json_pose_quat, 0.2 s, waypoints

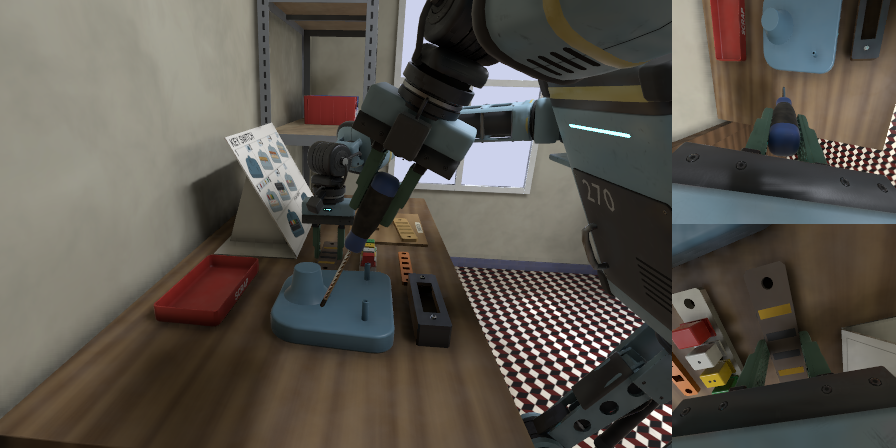R 574 -191 21, -1 0 -100, 100 0 -1, 39. L 483 199 241, 38 -18 -91, -89 20 -41, 29. Base. Camera 487 644 364, 8 -95 -31, -100 -9 2
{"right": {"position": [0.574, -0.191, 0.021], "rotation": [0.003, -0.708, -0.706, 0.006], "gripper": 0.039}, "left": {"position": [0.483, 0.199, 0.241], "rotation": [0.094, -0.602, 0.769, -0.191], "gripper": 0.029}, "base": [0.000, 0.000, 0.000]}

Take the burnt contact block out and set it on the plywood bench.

{"right": {"position": [0.574, -0.191, 0.015], "gripper": 0.029}, "left": {"position": [0.483, 0.199, 0.242], "rotation": [0.090, -0.604, 0.769, -0.186], "gripper": 0.000}}
